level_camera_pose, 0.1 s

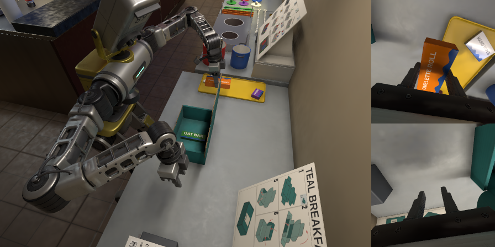R -20 627 327, 20 98 -5, 25 0 97, 36. L 160 650 871, 21 98 -5, 22 0 98, 54. Base. Camera 753, 0 74 67, 100 0 0
R495657332520598495525500597036 L540663468521598495522500598054 B500500500

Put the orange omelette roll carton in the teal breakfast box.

L529661460520598495522500597052
